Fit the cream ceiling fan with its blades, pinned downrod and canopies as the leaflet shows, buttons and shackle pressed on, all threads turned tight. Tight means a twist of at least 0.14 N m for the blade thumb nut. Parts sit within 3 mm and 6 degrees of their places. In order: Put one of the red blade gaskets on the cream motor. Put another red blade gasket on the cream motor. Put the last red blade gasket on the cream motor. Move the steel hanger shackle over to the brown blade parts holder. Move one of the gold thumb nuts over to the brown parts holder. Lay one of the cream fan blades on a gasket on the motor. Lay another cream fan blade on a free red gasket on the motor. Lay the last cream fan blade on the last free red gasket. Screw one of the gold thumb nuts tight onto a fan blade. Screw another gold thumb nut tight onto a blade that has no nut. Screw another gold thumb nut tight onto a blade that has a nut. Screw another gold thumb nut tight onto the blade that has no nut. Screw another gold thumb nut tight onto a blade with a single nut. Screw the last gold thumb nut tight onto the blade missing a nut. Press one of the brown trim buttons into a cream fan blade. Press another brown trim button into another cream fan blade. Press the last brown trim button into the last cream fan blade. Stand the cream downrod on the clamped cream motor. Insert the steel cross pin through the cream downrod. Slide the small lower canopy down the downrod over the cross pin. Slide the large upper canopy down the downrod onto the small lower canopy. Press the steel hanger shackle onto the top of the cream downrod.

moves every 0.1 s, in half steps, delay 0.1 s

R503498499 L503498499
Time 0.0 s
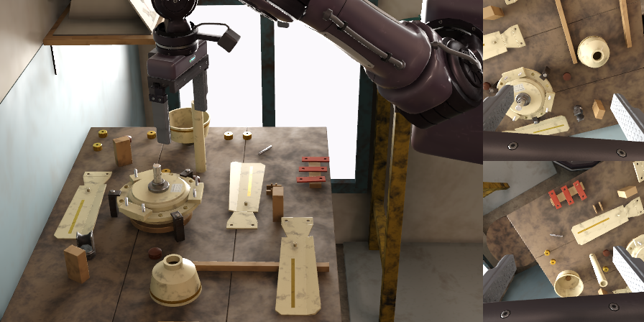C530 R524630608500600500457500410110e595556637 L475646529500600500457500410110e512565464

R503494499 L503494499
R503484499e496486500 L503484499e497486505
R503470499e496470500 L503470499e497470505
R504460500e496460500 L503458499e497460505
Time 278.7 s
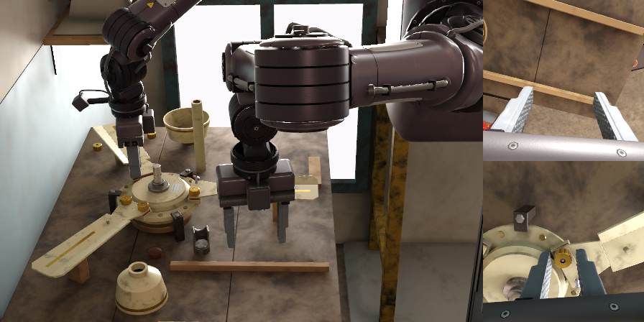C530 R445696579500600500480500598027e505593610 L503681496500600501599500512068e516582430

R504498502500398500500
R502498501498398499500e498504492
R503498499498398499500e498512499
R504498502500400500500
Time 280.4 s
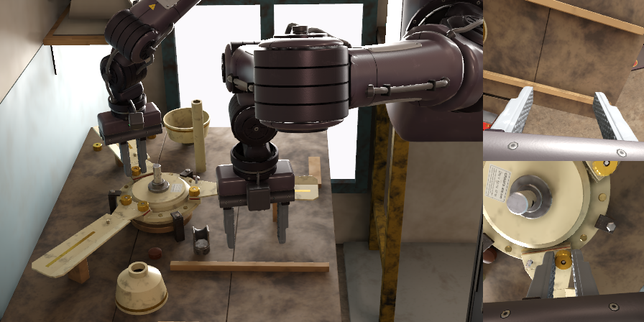C530 R445697578500600501406500467018e505591609 L503681496500600501599500512068e516582430

R504498502500592500500
R504498502499600502500
R504498502499602502500
R504498502500600500500
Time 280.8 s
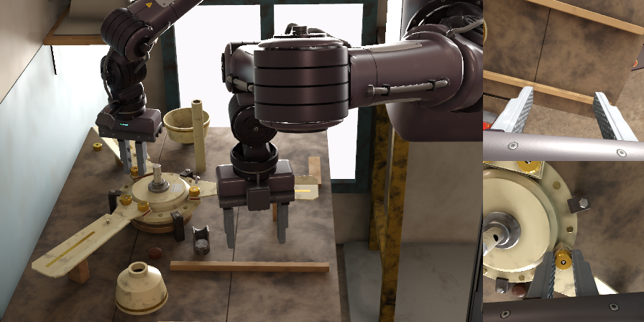C530 R445697578500600500407500536018e505596611 L503681496500600501599500512068e516582430

R504498502500600500500
R504498502500602500500
R505498503500602500500
R505498503500600500500e496508495
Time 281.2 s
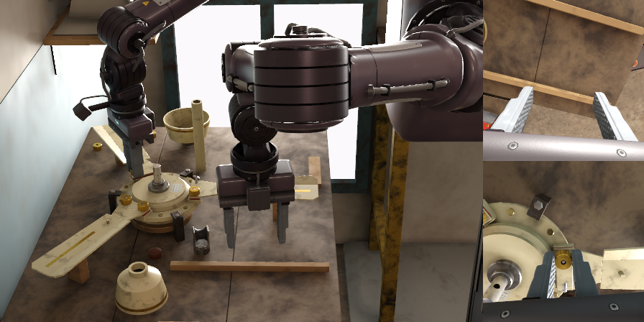C530 R445697578500600500459500591018e505601613 L503681496500600501599500512068e516582430

R505498503500600500500e496496491
R504496500502600501500e497500489
R504496500502602501500e497500489
R504496500500600500500e494500490
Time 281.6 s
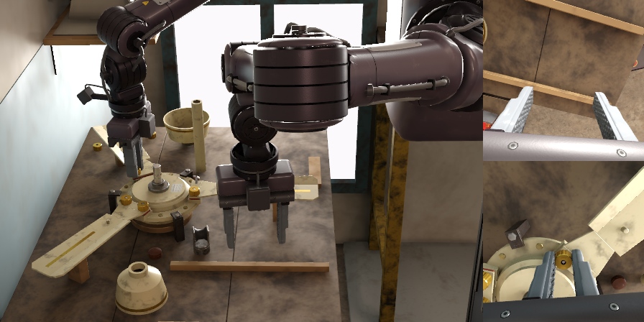C530 R445697579500600500535500594018e506602613 L503681496500600501599500512068e516582430

R506496501500600500500e495504493
R506496501500602500500e495502493
R504496500500602500500e497500489
R504496500500600500500e497502489
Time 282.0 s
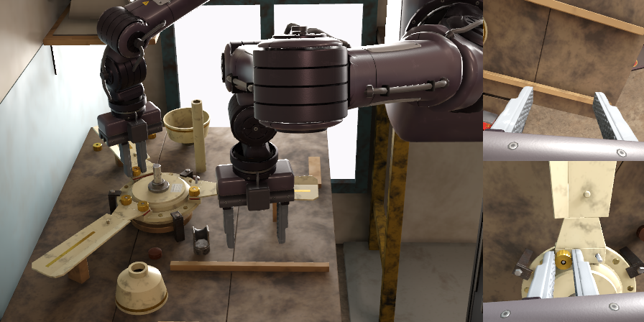C530 R445697579500600500591500542018e506602614 L502681496500600501599500512068e516582430

R504496500500600500500e499502490
R504496500500602500500e496504491
R504496500500602500500e496502491
R504496500500600500500
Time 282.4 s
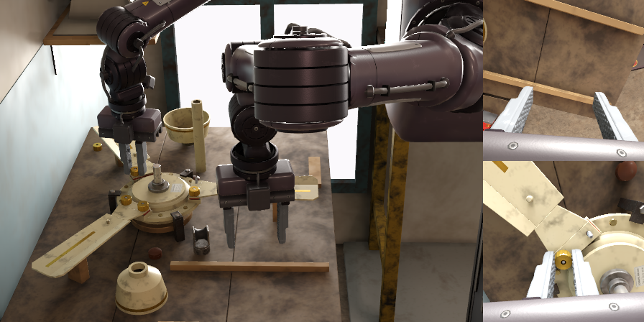C530 R445697579500600500597500476018e506602613 L503681496500600501599500512068e516582430

R504496502500600500500e498502492
R504496502500602500500e496498491
R504496502500602500500e495502493
R504496502502602501500e496502491
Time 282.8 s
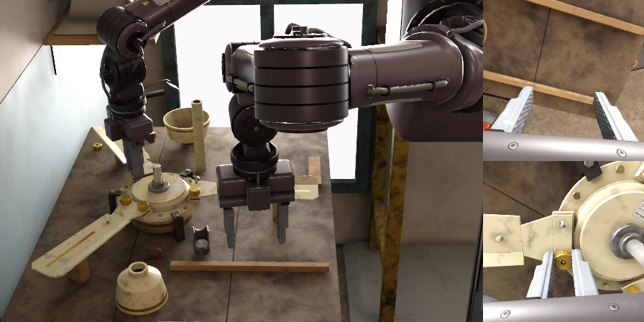C530 R445697578500600500543500410018e506602613 L503681496500600501599500512068e516582430

R504496502502598501510
R504496502500582500500e497512494
R504496502500560500500
R504496502500532500500
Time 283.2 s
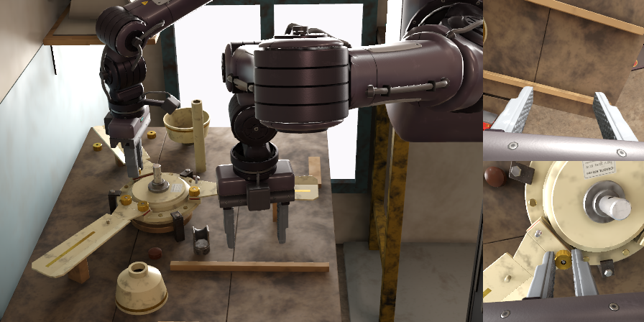C530 R445697578500600500483500401018e506603614 L503681496500600501599500512068e517582430

hold
hold
hold
hold
hold
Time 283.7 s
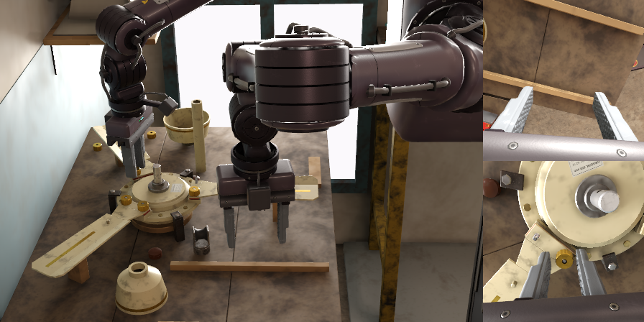C530 R445696579501600500469500405028e506604614 L503681496500600501599500512068e516582430

R504498500500476500500
R504498500500450500500
R503498499499426502500
R502498501499408502500e496480491
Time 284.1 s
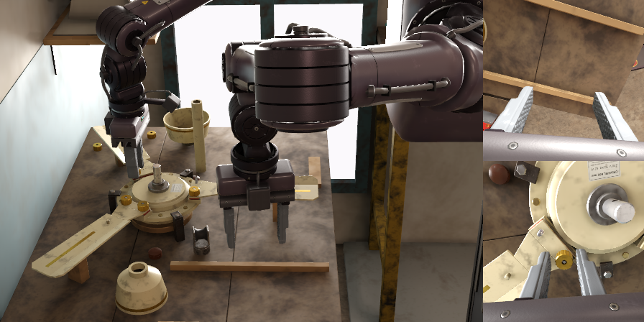C530 R445697579500600500495500400028e506603614 L503681496500600501599500512068e516582430

R504498502500400500500
R503498499500400500500
R503500499500400500500
R502498501500398500500e495476484
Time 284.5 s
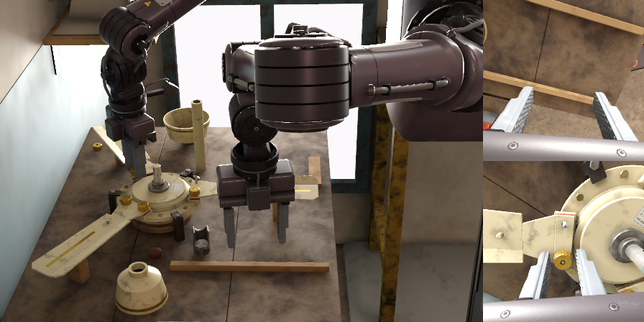C530 R445697578500600500565500424028e505599612 L503681496500600501599500512068e516582430

R504498502500398500500
R504496502500400500500
R504498502500400500500e498500495
R502498501498400499500
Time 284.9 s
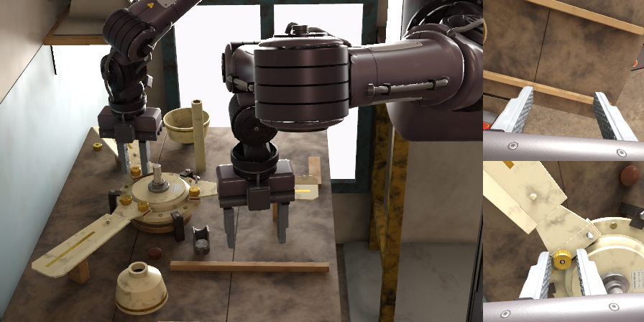C530 R445696579500600500600500492028e505593610 L503681496500600501599500512068e516582430

R502500501498400499500e497508496
R502498501499398502500e498510495
R504500502500398500500e497506496
R504498500500398500500e498504492
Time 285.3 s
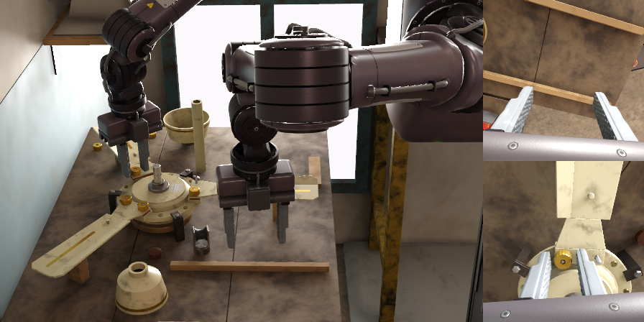C530 R445697579501600500577500564028e505594610 L503681496500600501599500512068e516582430

R503498499500400500500e497506496
R504498502500400500500e498504495
R503498504500400500500e498502495
R502498501498398499500
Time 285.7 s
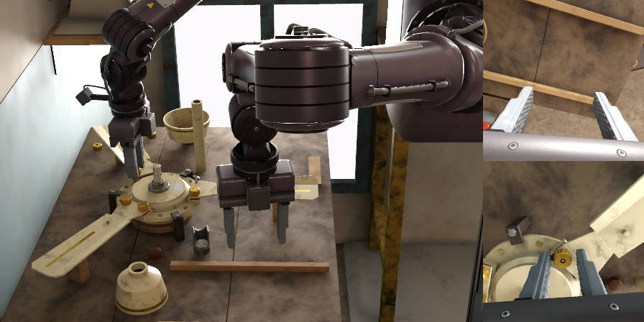C530 R445697579500600501510499600028e505594610 L503681496500600501599500512068e516583430

R503498499498398499500e497502489
R503498499499398502500e498508499
R504500502499400502500e499504497
R504500502500400500500e498504495
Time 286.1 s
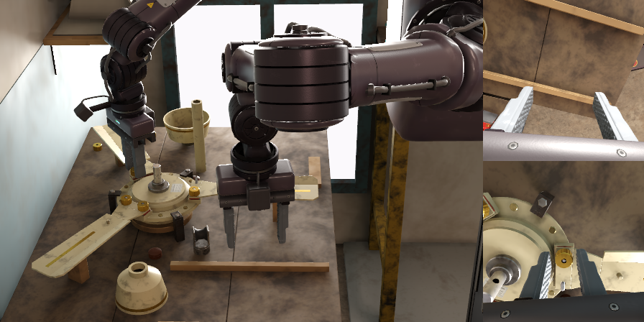C530 R445696578500600500444500583028e505593610 L503681496500600501599500512068e516582430

R502498501500398500500e498506492
R502496501500398500500e498504492
R503498499500400500500e498502492
R503498499498402499482
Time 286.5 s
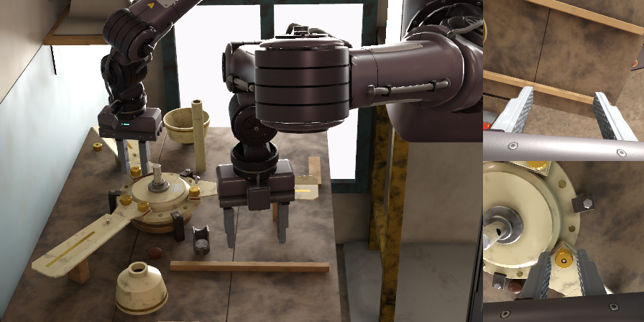C530 R445696579500600501401500510028e505593610 L503681496500600501599500512068e517583430

R504498502498418499500
R504498502500440500500
R504500502500468500500
R502498501500490500500
